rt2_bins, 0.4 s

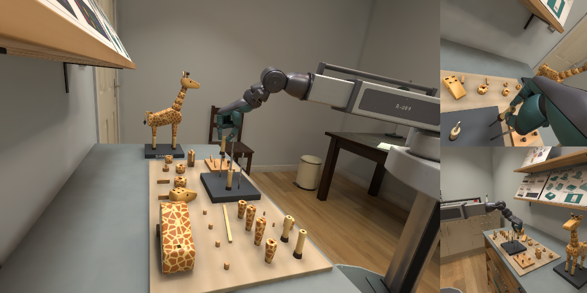R 748 37 177, 7 7 -100, 94 -33 4, 0, tips 16 36 122, 16 63 122, 7 33 75, -8 29 69, -17 31 61. Camera 732 745 354, 4 -96 -28, -99 -7 10

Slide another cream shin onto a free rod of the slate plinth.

0 128 128 81 128 128 128 255 128 128 128 128 128 128 128 128 128 128 128 128 128 128 128
